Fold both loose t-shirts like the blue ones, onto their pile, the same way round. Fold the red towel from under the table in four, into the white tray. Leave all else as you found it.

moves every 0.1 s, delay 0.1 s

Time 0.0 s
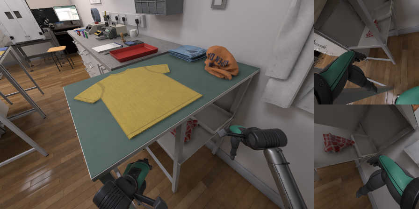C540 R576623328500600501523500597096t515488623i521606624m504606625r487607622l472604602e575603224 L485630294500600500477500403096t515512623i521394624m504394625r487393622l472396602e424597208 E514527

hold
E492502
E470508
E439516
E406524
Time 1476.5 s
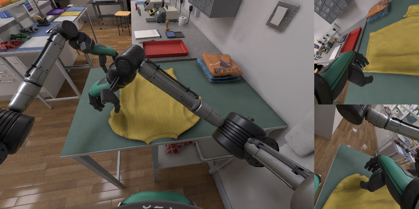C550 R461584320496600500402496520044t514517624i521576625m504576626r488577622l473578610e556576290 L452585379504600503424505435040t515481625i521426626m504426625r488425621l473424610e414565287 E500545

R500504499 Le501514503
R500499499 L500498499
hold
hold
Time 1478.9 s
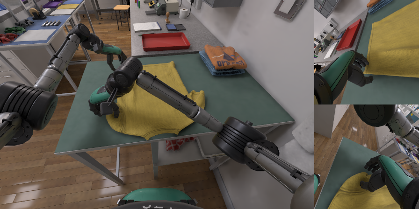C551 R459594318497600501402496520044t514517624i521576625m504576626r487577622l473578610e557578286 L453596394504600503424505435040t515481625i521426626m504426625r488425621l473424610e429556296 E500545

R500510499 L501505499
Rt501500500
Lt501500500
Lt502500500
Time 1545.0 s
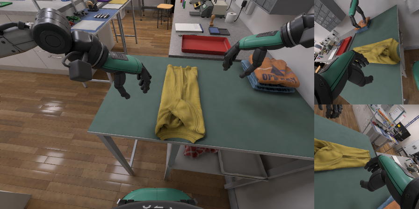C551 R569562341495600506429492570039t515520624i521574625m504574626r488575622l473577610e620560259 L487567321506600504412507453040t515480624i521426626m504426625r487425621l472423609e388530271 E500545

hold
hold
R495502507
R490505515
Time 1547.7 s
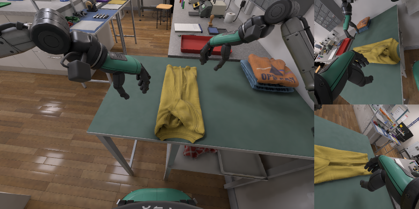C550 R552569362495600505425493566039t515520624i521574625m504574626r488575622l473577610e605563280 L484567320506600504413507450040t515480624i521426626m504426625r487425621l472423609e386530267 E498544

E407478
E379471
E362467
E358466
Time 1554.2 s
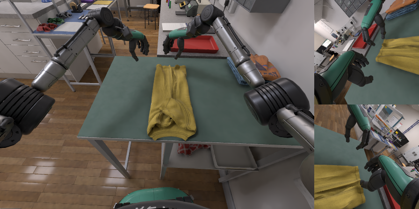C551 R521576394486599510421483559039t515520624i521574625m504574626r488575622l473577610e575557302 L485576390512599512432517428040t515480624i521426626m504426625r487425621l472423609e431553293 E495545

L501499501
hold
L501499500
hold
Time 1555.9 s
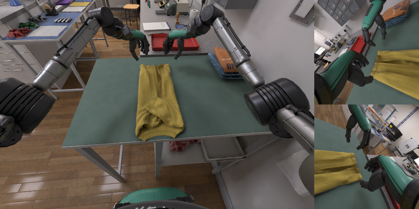C551 R521576394486599510421483559039t515520624i521574625m504574626r488575622l473577610e575557301 L485576391512598512432517428040t515480624i521426626m504426625r487425621l472423609e432552293 E495545

hold
hold
hold
R498508502 L498508503
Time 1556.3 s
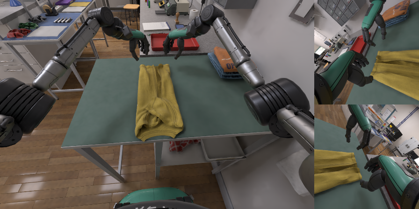C551 R521576394486598510421483559039t515520624i521574625m504574626r488575622l473577610e575557301 L485576391512598512432517428040t515480624i521426626m504426625r487425621l472423609e431552293 E495545

R496516505 L497516507
R495519507 L497519508
R495518507 L497519508
R495518507 L496519508
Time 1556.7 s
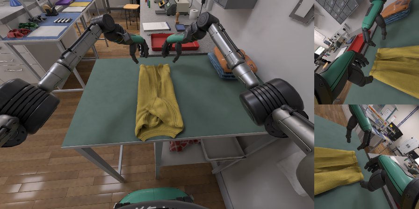C551 R520583396486599510421483559039t515520624i521574625m504574626r488575622l473577610e572558302 L484583393512598512432517428040t515480624i521426626m504426625r487425621l472423609e433553293 E495545

R495517506 L497517507
R498510503 L498510504
hold
hold
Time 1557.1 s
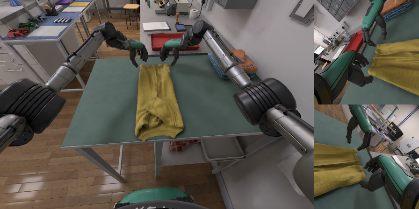C551 R518589398486599510421483559039t515520624i521574625m504574626r488575622l473577610e569558302 L482589396512599512432517428040t515480624i521426626m504426625r487425621l472423609e437553294 E495545

hold
R500500500 L500499500500499500500
L500500500
R500502500 L500503499
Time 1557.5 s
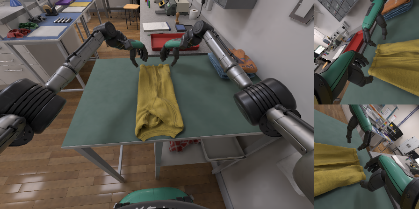C551 R518589398486598510421483559039t515520624i521574625m504574626r488575622l473577610e569558302 L483589396512598512433517428040t515480624i521426626m504426625r487425621l472423609e437554294 E495545

R501506499 L499507499
R502510498 L499509498
R502511499 L500511498
R502511499 L499511498
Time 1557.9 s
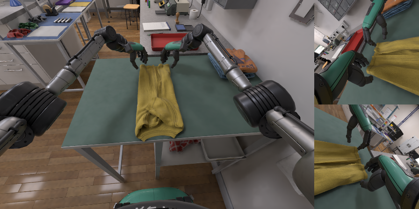C551 R519592398486599510421483559039t515520624i521574625m504574626r488575622l473577610e569559302 L482592395512598512433517428040t515480624i521426626m504426625r487425621l472423609e436555294 E495545

R502512499 L499511498
R502509499 L499508499
hold
hold
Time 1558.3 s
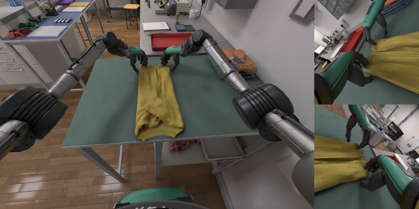C551 R519596398486598510422483559039t515520624i521574625m504574626r488575622l473577610e569561301 L482596395512598512433517428040t515480624i521426626m504426625r487425621l472423609e436557293 E495545

hold
Rt500499501
L500500499
R499501499 L499500499
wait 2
L500500500
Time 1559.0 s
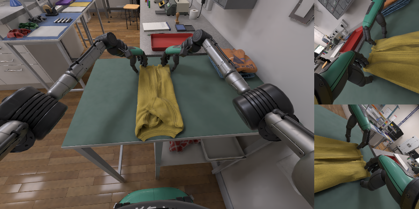C551 R519596398486599510421483559039t514520625i521574625m504574626r488575622l473577610e569561301 L482597395512598512433517428040t515480624i521426626m504426625r487425621l472423609e436557293 E495545

hold
Rt501501500i500498500m500498500r500498500 Lt500499500i500501500r500502500l500502500
Rt501505499i500499500r500494500l500494500 L500500500t500494499i500503499m500502499r500507500l500506500
R499502501t501509498i500496499m500497499 Lt500497500i500503500m500502500r500502500l500501500
Rt502515497i500494499m500496499r500496500l500494499 Lt500497500i500502500m500501500r500504500l500504500
Rt501515497i500493499m500496499r500498500 L500501501t501492499i500504500m500502500r500503500l500503500
Rt501507499i500496500r500498500l500498500 Lt500499500i500501500m500501500r500501500l500502500
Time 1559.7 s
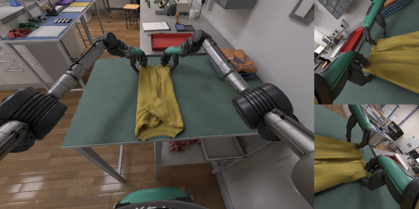C551 R519597398486599510421483559027t515528623i521570624m504571625r488569622l473571609e569561301 L482597395512598512433517428034t515477624i521428625m504427625r487429621l472427609e436558293 E495545

Rt500500501m500498500r500497500l500497500 L501499500t500495499i500504499m500502500r500503500l500503500
Rt500496501r500496500l500496500 Lt499504501i500499500r500497500l500498500
Lt500502500i500499500m499500500r500501500l500501500
R499500500t500497501r500497500l500498500 Lt500498500i500502500m500501500r500503500l500503500
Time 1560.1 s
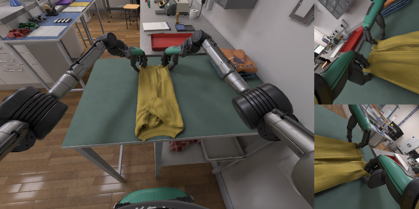C551 R519597398486598510421483559019t516533623i521566624m504568625r488565622l473567609e569561301 L482597395512598512433517428029t515474624i521431625m504429625r487431621l472429609e436557293 E495545

Rt499497501i500501500 Lt500501500i500501500m500502500r500501500l501500500
Ri500502501 Lt500498500m500501500r500502500l500502500
Rt500499500i500501500m500499500 Lt500494499i500502500m500502500r500502500l500502500
R500500500t500504499i500498500m500498500 L501500500t500501500i500499500m500500501r500501500l500501500
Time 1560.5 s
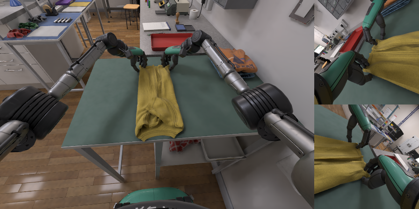C551 R519597398486598510422483560022t515531623i521568625m504567625r488563622l473565609e569561301 L482597395512598512433517428027t515473624i521432625m504431625r487433621l472431609e436557293 E495545

Rt500505499 Lt500496500i500502500m500502500r500502500l500502500
Ri500497500 Lt501492498i500505499m500503499r500502500l500502500
Rt500505499i500497500m500498500r500499500l500499500 L500500500t501487497i500507499m500504499
R500500500t501508498i500495499m500497499l500498500 Lt501485495i500509498m500505498r500503500l500503500
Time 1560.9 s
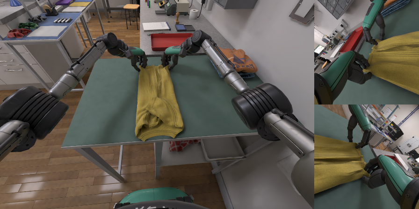C551 R519597398486598510422483560015t515535622i521565625m504566625r488563622l473565609e569561301 L482597395512599512433517428016t516466623i521435625m504433625r487436621l472434610e437557293 E495545

Rr500498500 L500500500t501491497m500504499
R499500500t500503500m500498500r500498500l500498500 Lt500497499i500503499r500503500l500503500
Rt500499501l500498500 Lt500503502i500500501
Rt499497502i500500501r500498500 Lt499505503i500499501m500500501r500502500l500502500
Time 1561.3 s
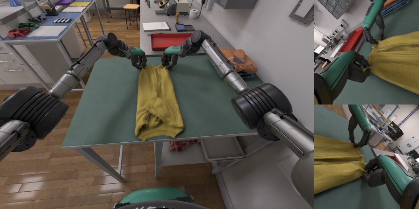C551 R518597398486598510422483559006t516541621i521561624m504563624r488561622l473563609e568561301 L482597395512598512433517428002t516457620i521441623m504438624r487439621l472437610e437557293 E495545

Rm500499500l500498500 Lt499504502r500502500l500502500
R500500500t500499500i500499500m500498500r500498500l500498500 L501500500m500501501r500502500l500502500
Rt500503499i500498499m500497500r500498500l500498500 Lt500499500i500501500m500502500r500502500l500502500
Rt501505499i500497499l500498500 Lt500497499i500502499m500503499
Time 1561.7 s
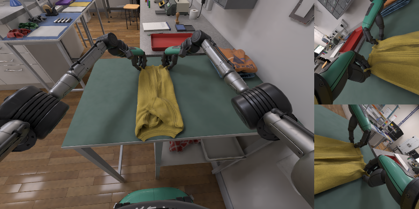C551 R518597398486598510422483559007t515539622i521560624m504561624r488558622l473560609e568561301 L482597395512599512433517428006t516461622i521441624m504438625r487442621l472440609e437557293 E495545

R499501500t501507498i499496499m500497499 L500500501t501494498i500504499m500503499r500501500l500501500
Rt501512495i499493498m500496498r500499500 Lt501489496i500506498m500504499r500501500l500501500
Rt501512495i499492498m501495499l500499500 L501500500t501490496
Rt501510496i500493498r500499500 Li499506499r500501500l500501500
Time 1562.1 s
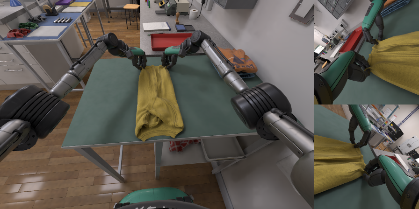C551 R518597398486598510421483559001t516543621i520559624m504560624r488557622l473559609e568561301 L483597395512598512433517428000t516456621i521443624m504442624r487443621l472441609e438557293 E495545

R500501500t502512495i500492497 Lt501489495i499508498m500503499r500501500l500501500
Rt502514494i500491497m500495498r500499500l500499500 L500500500t502488495r500501500l500501500
R500501500r500499500 L500501501t502487495i500509497m500503499r500502500l500502500
hold
R500502500m500495498r500499500 Lm500503499
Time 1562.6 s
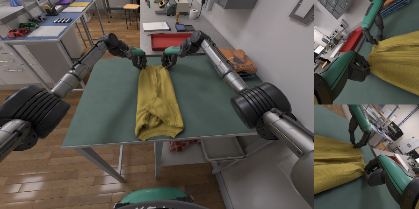C551 R518597399486598510422482559001t516543622i521558624m504559624r488556622l473557609e568561301 L483598396512598512433517428000t515455621i521443625m504444624r487445622l472443610e438557293 E495545

L501500500t502487494i499510496r500501500l500501500
R500501500 Lr500501500
Lm500503499
hold
hold
Li499511496m501503499
Ll500501500
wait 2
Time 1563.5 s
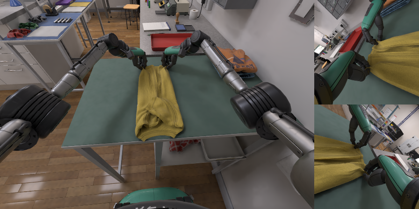C551 R518597399486598510421482559001t516543622i521558624m504559624r488555622l473557609e568561301 L483598396512598512433517428000t516455621i522443625m504444624r487446621l472445610e438557293 E495545

R500496497501500500500 L500494497501500500500r500501500
R500490494502500500500 L499489494502500500500
R500486493502500500500i499490497l500499500 L499487492502500501500
R500486493502500500500 L500486492502500501500
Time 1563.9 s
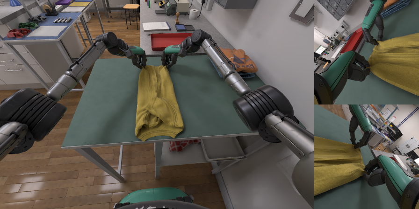C551 R518595397486598512421481559001t516543622i521559624m504558624r488555622l473557609e570562300 L482595394512598514433518428000t516455621i522443625m504444624r487447621l472445609e435558292 E495545

R500486493502500500500t502514494 L500486492502501500500
R501486493502500500500t502515494m500495499r500499500 L499487492502501500500
R501487489503501500500 L500487489503500500500
R501488485503502501500i500490496 L501488484503500500500
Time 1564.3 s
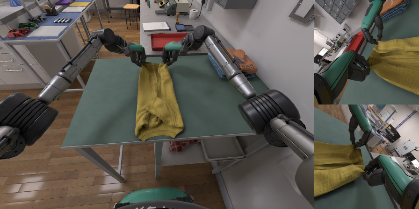C551 R518589394486598516422479559000t516543622i520558625m504558625r488555622l472556609e574564298 L482589391511598518432521429000t516455621i522443625m504444624r487447621l472445609e430560290 E495545

R501488482503502501500t502516493i500489496m501494498r500499500l500499500 L502489482503500500500e481505491
R501488483503502501500 L501488483503500500500
R501489484503502500500 L501488483502500500500
R501489483503502500500 L501489483502500500500
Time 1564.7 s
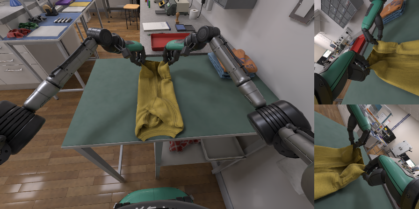C551 R519584387486597521424476560000t516543622i521558625m505558625r488553622l472556609e581569294 L483583384511597523433524430000t516455621i522443625m504444624r487447621l472445609e422562286 E495545

R502491482503502501500 L502492482503500500500
R502493481503502501500 L502493481504500500500
R501494480503502501500e516505487 L501494480504500500500
R501494480503502501500 L501494480503500500500
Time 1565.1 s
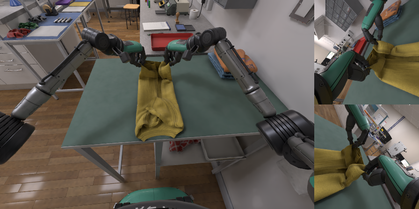C551 R519580379486595527426472561000t516543622i521558625m505558625r488553622l472555609e587572289 L484580376511595528433528431000t516455621i522443625m504444624r487447621l472445609e416565282 E495545

R502495481503502500500 L502494481503500500500
R502495482503502500500 L502495482503500501500
R501496489502501501500 L501497489
hold
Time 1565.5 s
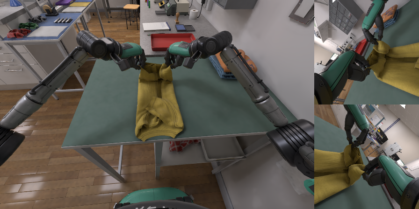C551 R520578371486594532428468562000t516543622i521558625m505558625r488553622l472555609e593575283 L484578368510594533432530433000t516455621i522443625m504444624r487447621l472445609e411567277 E495545

R500500500 L500500500
hold
hold
R500498499 L500497500
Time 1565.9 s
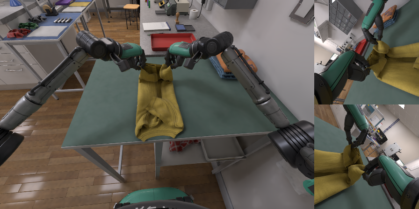C551 R520578371485594532428468562000t516543622i521558625m505558625r488553622l472555609e593575282 L484578368510594532432530433000t516455621i522443625m504444624r487447621l472445609e411567277 E495545

R500491499e499492500 L500491500501500500500e503496498
R500482500e499482498 L500483499e505489496
R500475500501500500500e499475498 L500475499e507482496
R500473498e498475498 L500473499e507480497
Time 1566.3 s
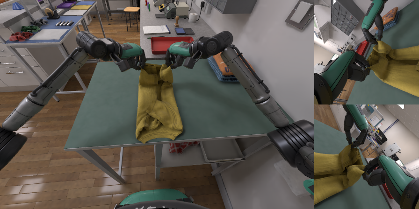C550 R520577373485594532428468562000t516543622i521558625m505558625r488553622l472555609e593576284 L484577369510594533432531433000t516455621i522443625m504444624r487447621l472445609e412569277 E495545

R500475499e498476498 L500476499500500500500e506480497
R500480500e498477498 L500479500e505481496
R500483501e498478497 L500482501e505482496
R500485501e498479497 L500485501e506483496
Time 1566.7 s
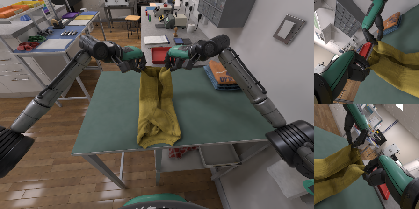C548 R519577376485593532428467562000t516543622i521558625m505558625r488553622l472555609e592575287 L484577372510594533432531433000t516455621i522443625m504444624r487447621l472445609e414571280 E495545

R500490500e498482496 L500489500e505486495
L500497500e504495497
hold
hold
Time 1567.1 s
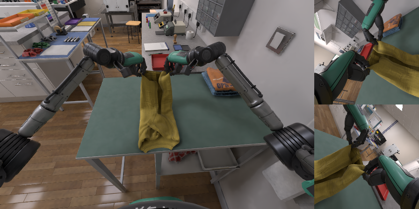C547 R519580378485594532428468562000t516543622i521558625m505558625r488553622l472555609e591575287 L484580375510594533432531433000t516455621i522443625m504444624r487447621l472445609e416572280 E495545

hold
hold
hold
Re495503500
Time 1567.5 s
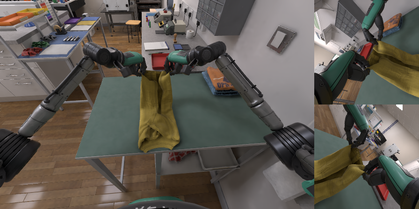C547 R519580378485593532428467562000t516543622i521558625m505558625r488553622l472555609e591575286 L484580374510594533432531433000t516455621i522443625m504444624r487447621l472445609e416572280 E495545

Re487510498
Re481514497
Re481514498
hold
